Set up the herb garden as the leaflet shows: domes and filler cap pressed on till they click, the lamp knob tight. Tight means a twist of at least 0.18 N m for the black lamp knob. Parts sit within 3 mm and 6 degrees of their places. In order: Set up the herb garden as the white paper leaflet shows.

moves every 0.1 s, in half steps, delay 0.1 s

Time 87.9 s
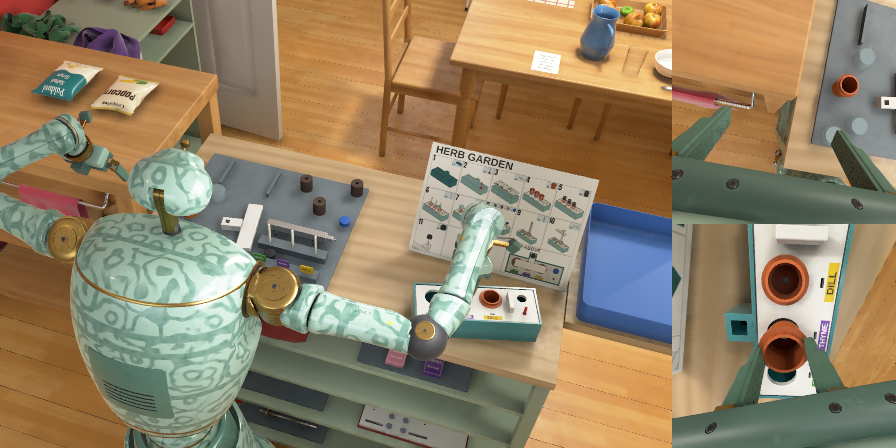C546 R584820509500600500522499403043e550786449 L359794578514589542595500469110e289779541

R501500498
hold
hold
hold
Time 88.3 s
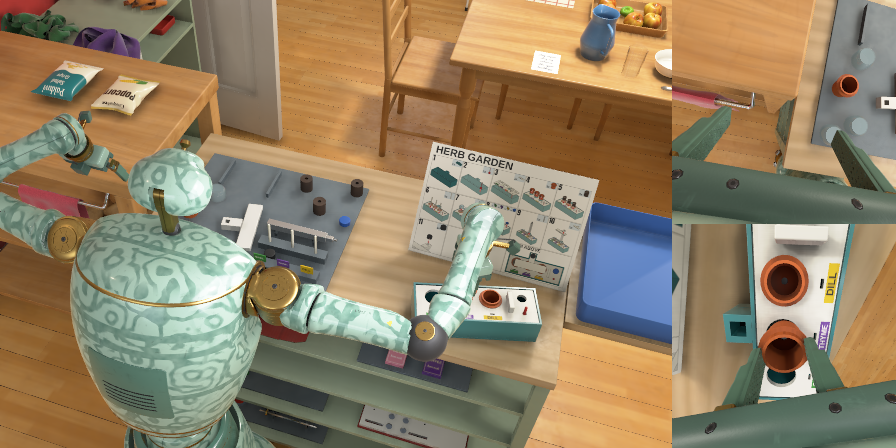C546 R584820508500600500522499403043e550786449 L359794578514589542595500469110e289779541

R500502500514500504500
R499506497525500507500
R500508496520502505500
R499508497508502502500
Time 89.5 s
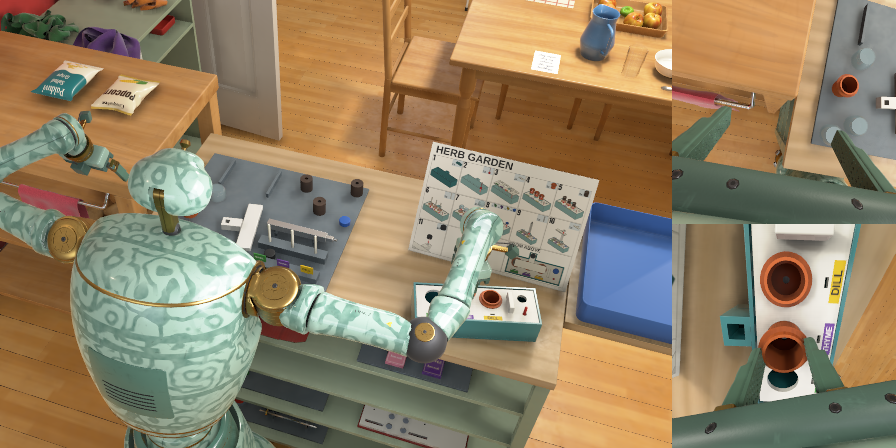C546 R584824509500600499522499402043e550786448 L359794578514589542595500469110e289779541

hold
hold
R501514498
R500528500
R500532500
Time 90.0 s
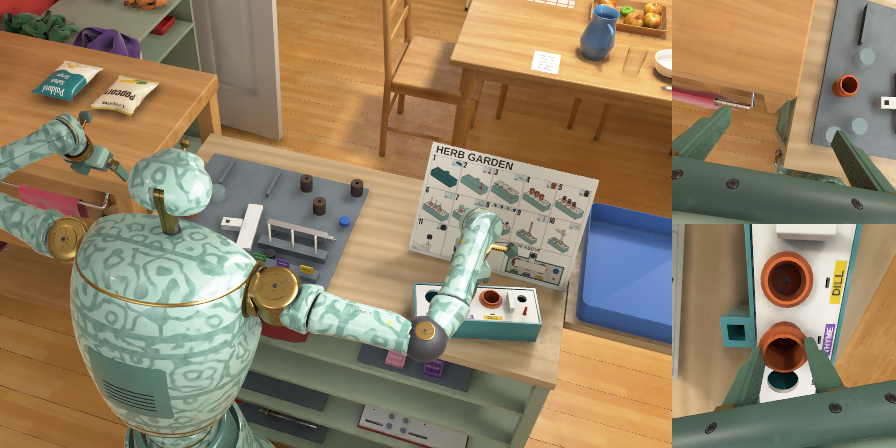C546 R584825509500600499522499402043e550786448 L359794578514589542595500469110e289779541

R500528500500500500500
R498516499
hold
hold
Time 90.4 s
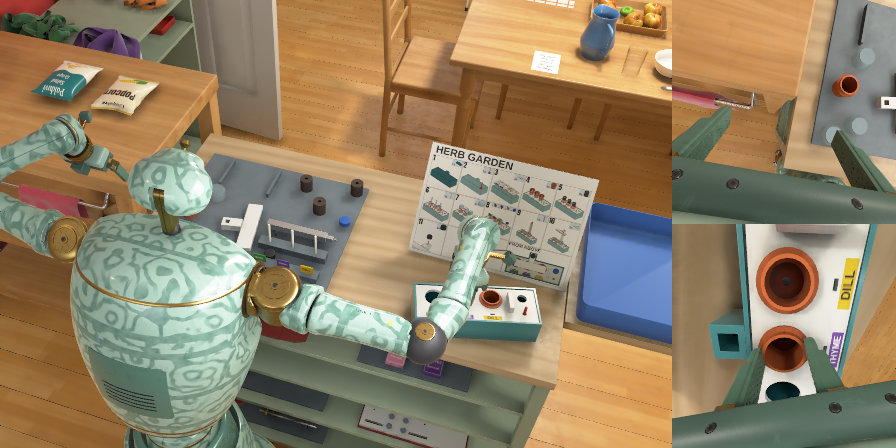C546 R584831509500600499522499402043e549787447 L359794578514589542595500469110e289779541

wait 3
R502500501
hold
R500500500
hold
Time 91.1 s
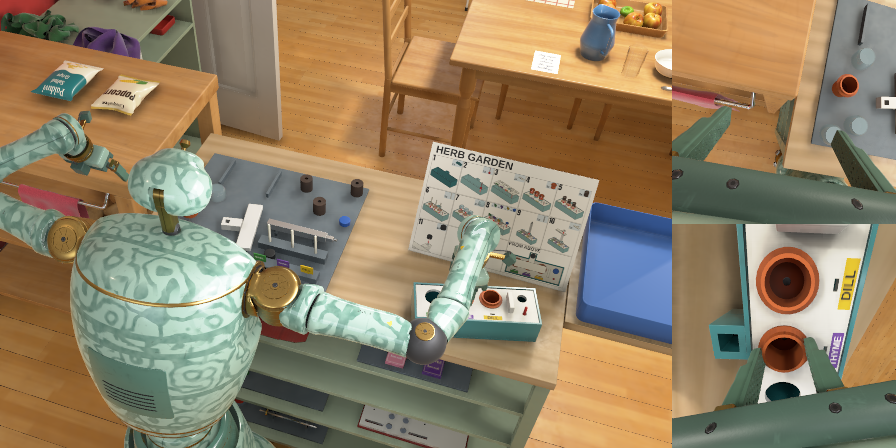C546 R584831509500600499522499402043e549787447 L359794578514589542595500469110e289779541

hold
R500500500500500500515
hold
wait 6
R496484500
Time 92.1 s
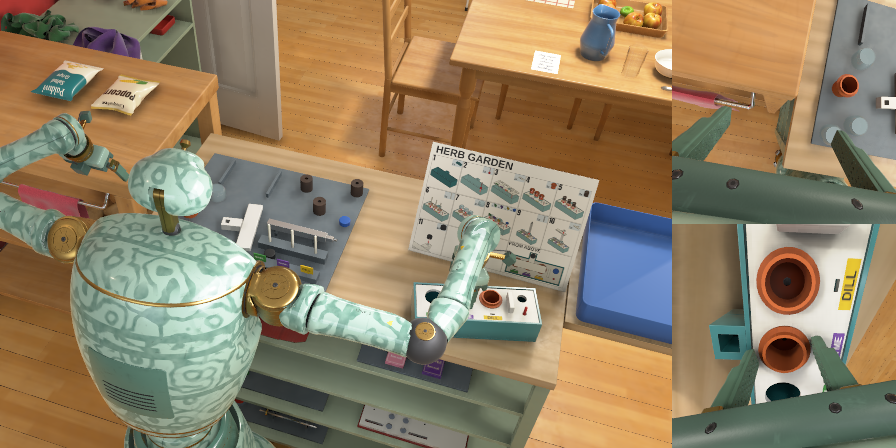C546 R584831509500600499522499402058e549787448 L359794578514589542595500469110e289779541

R488456503
R465446515
R431458530499502502500
R408476542498504504500
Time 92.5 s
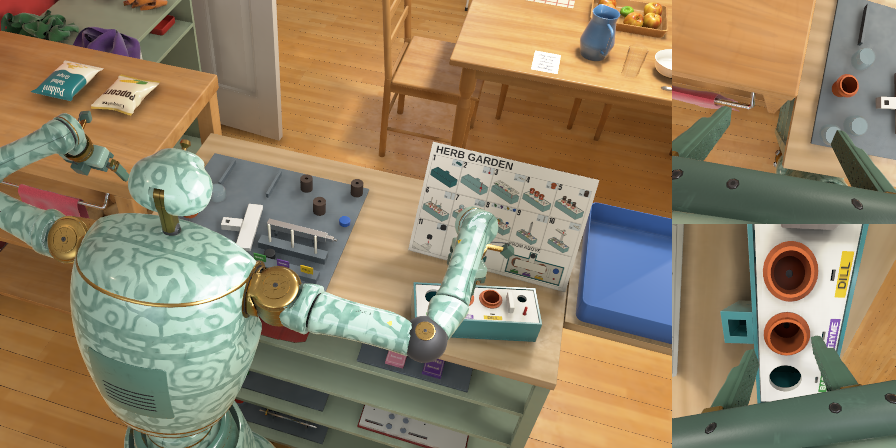C546 R581824511500600499522499402058e550786448 L359794578514589542595500469110e289779541

R400488544498506504500
R398494545498504504500
R396496545498504504500
R398496545500504504500
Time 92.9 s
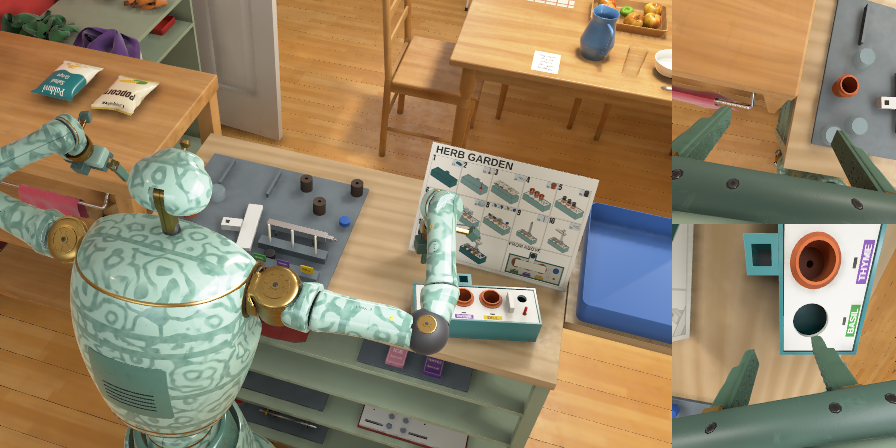C546 R560820520499600498519499402058e551785453 L359794578514590542595500469110e289779541

R398496545499504506500
R397498547499504506500e509480557 Le500502500
R398498545500504504500
R397494547500506504500
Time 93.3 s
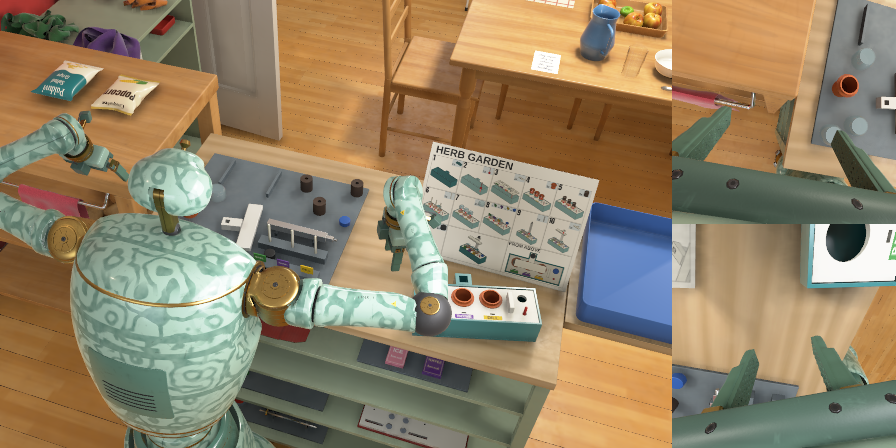C546 R538820531496600498516498401058e553782463 L359794578514589542595500469110e289779541

R398496545
R398498545500504504500
R398498545500504504500
R397496547500504504500
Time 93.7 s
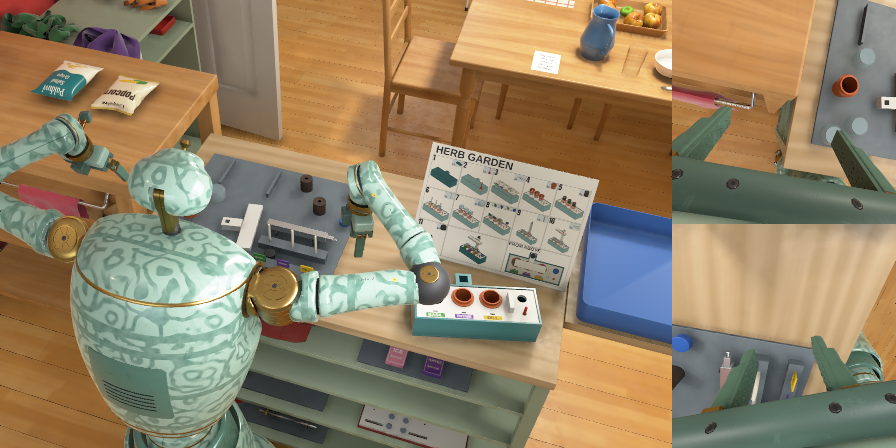C546 R516819541495600498512499401058e553778480 L359794578514589542595500469110e289779542

R397496547500504504500e475486598
R397498547500506504500
R397498547502506505500
R397500547502504505500
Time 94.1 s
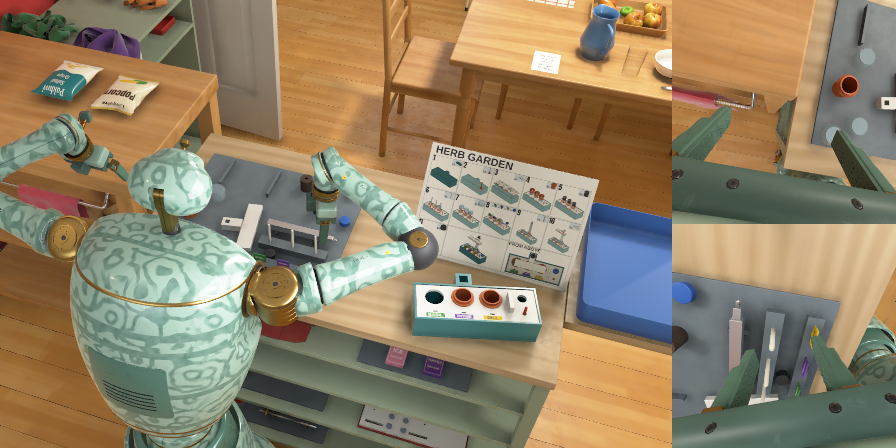C546 R494818551493600498509498400058e548775501 L359794578514589542595500469110e289779541

R397498547502504505500
R397498547500504504500
R397498547500504504500
R397502547502504505500
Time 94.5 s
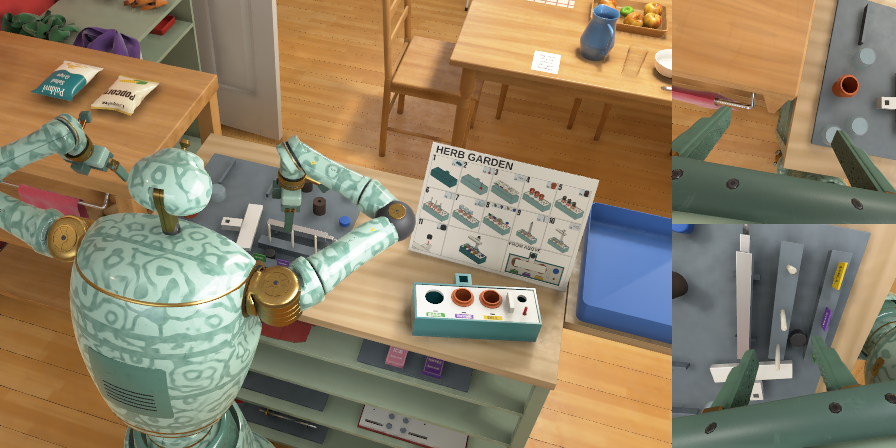C546 R473818562490600498506499400058e536775522 L359794578514589542595500469110e289779541

R397506547502504505500
R397510547500506504500
R397514547
R397516547503504503500
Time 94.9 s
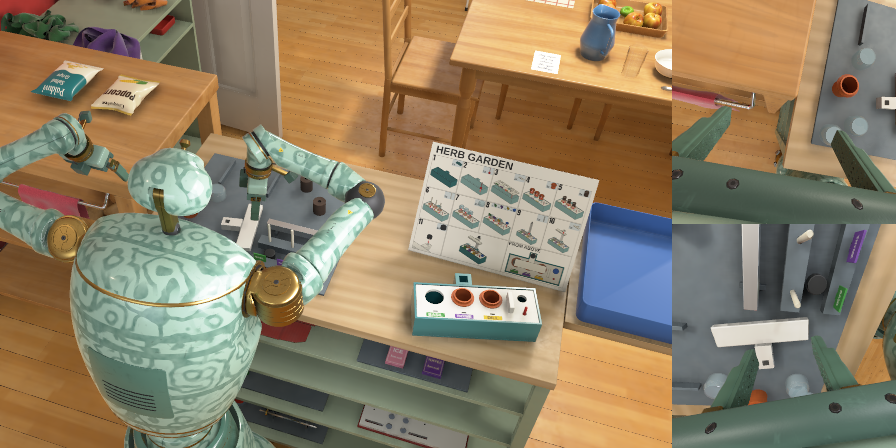C546 R451819572488599498503499400058e519776538 L359794578514589542595500469110e289779541

R397516547502506505500
R397516547502506505500
R397518547503504503500
R399520548503504503500
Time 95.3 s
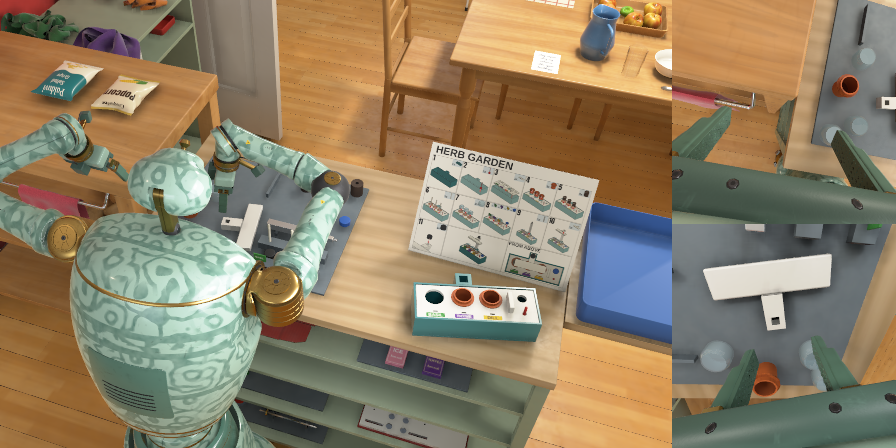C546 R429823582486599499499499400058e499778548 L359794578514590542595500469110e289779541

R402524545502506505500
R416530539
R439534527
R464528516504502502500
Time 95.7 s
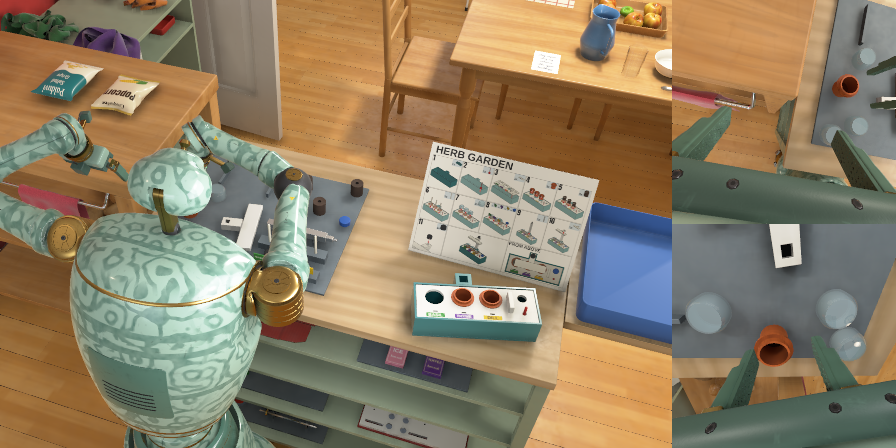C546 R409828591484599499497499400058e477781552 L359794578514590542595500469110e289779541

R482516510
hold
hold
R500500500
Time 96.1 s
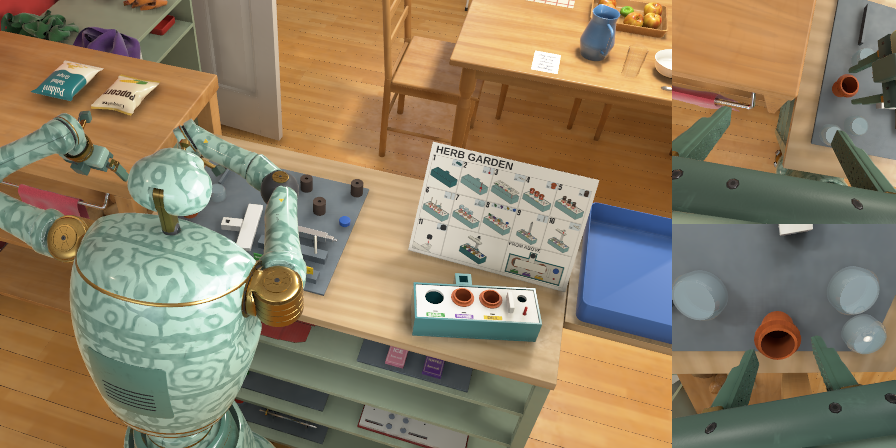C546 R404832594483599501496500400058e472783552 L359794578514589542595500469110e289779541

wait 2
R497504505
R498510510
R498518508
R499522502
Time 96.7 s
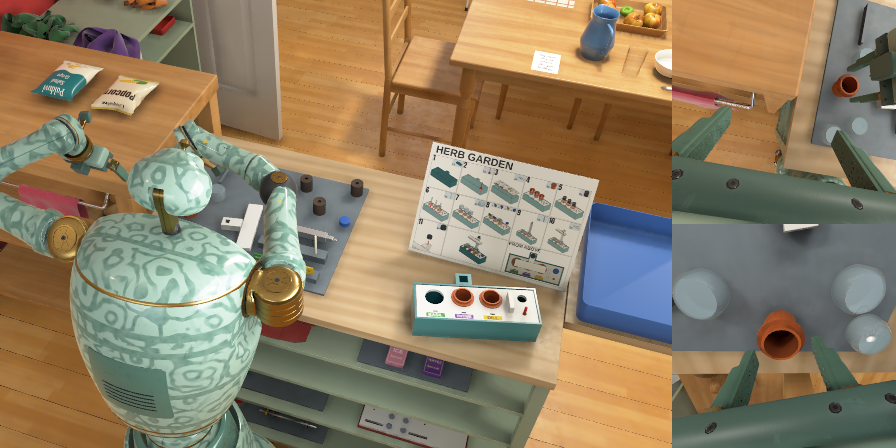C546 R404833595483599501496500400058e471783552 L359794578514589542595500469110e289779541

R498514499
R500506500
hold
hold
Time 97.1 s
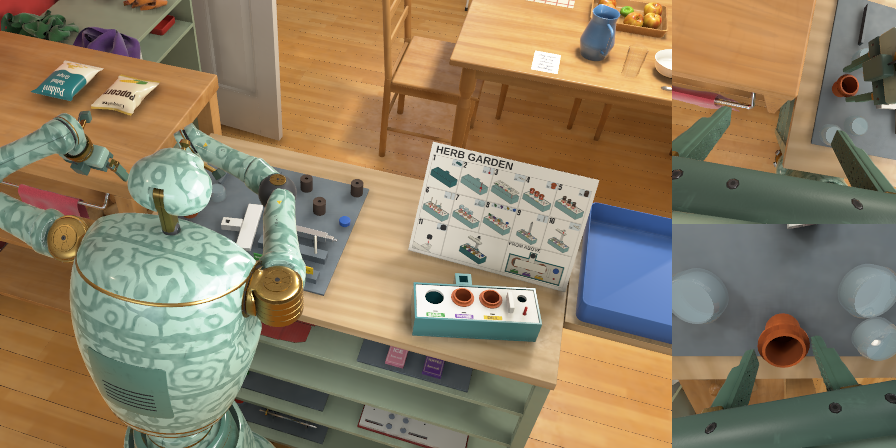C546 R403837596483599501496500400058e470785552 L359794578514589542595500469110e289779541

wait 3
R499498497
hold
R501498498
hold
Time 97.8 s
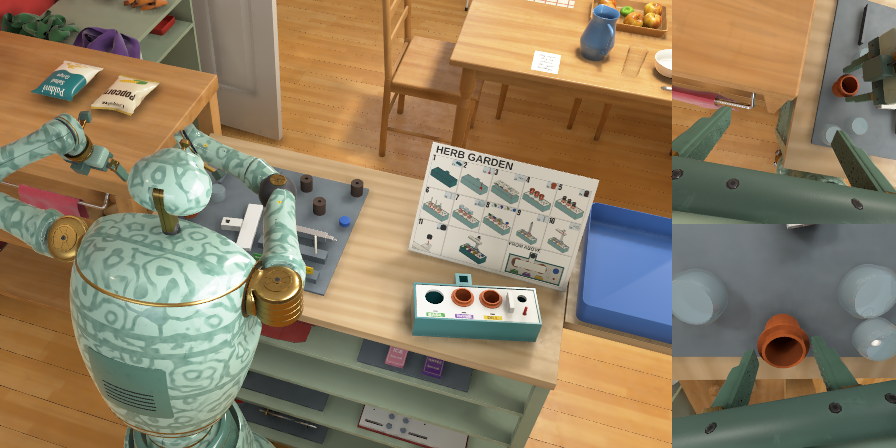C546 R403837596483599501496500400058e470785552 L359794578514589542595500469110e289779541

hold
R499500497500500500479
hold
hold
R500498500
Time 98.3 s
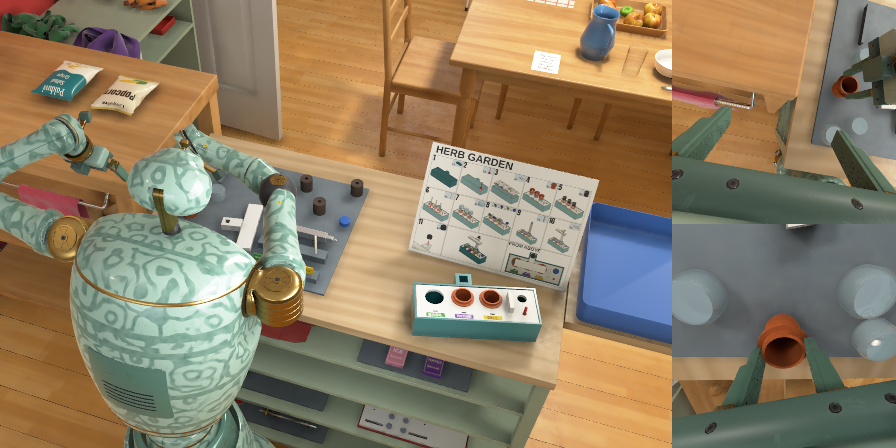C546 R403837595483599501496500400044e470785552 L359794578514589542595500469110e289779541

R503494499
R518474490500500500493
R536452479500500500504
R562444467
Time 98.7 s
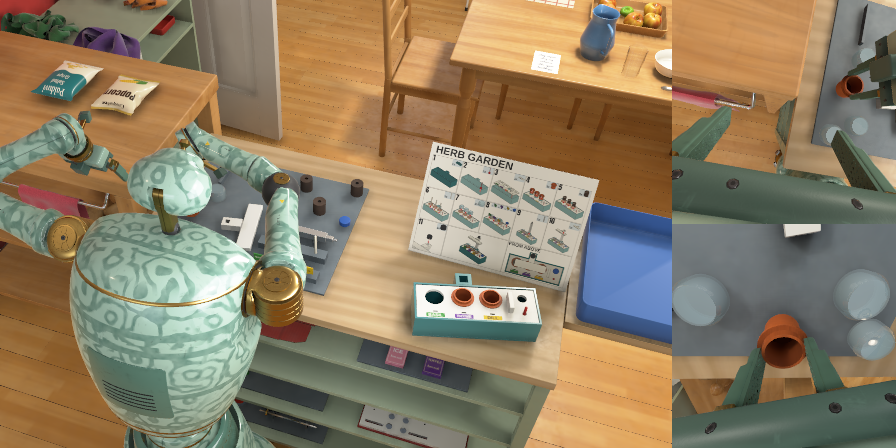C546 R406833594483599501496500400044e472784552 L359794578514590542595500469110e289779541

R581448458
R592452454
R593456450
R593458450
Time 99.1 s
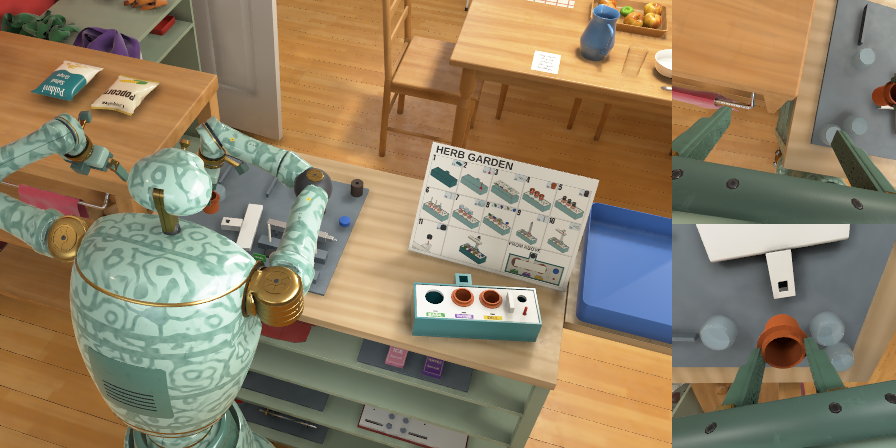C546 R423823586483598502496501400044e492779550 L359794578514589542595500469110e289779541

R594458449
R594458449
R596458449
R596460449
